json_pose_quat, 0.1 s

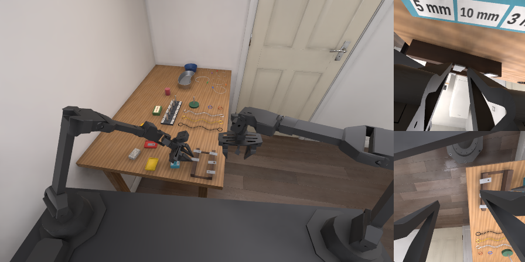R 295 -115 187, -1 -1 -100, -4 100 -1, 66. L 382 72 39, -7 -76 -64, 100 -9 0, 25. Camera -126 6 730, 71 5 -70, 8 -100 0
{"right": {"position": [0.295, -0.115, 0.187], "rotation": [0.003, 0.020, -1.000, 0.006], "gripper": 0.066}, "left": {"position": [0.382, 0.072, 0.039], "rotation": [0.285, 0.670, 0.610, -0.313], "gripper": 0.025}}

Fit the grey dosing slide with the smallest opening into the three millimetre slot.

{"left": {"rotation": [0.285, 0.670, 0.610, -0.314], "gripper": 0.019}}
